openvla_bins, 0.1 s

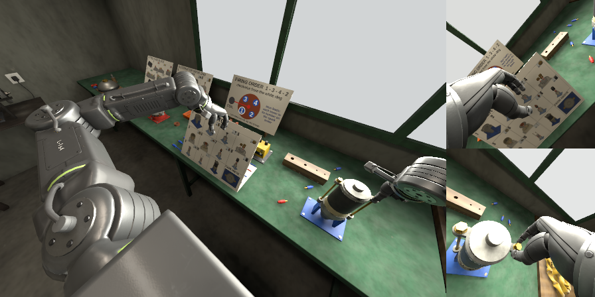R 465 145 446, -1 72 69, 85 -36 38, 8, tips 13 26 104, 13 55 106, 6 37 53, -7 34 48, -18 34 44. L -18 -74 566, 0 71 70, -76 46 -46, 33, tips 12 -16 105, 20 -62 105, 5 -63 106, -8 -34 55, -18 -33 50. Base. Camera 664, 0 -71 -70

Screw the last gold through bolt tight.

128 129 128 128 101 102 23 128 128 128 128 128 127 128 128 128 128 128 128 128 128 128 128 128 128 128 128 128 107 128 128 128 128 128 128 128 128 128 128 128 128 128 128 128 128 128 128
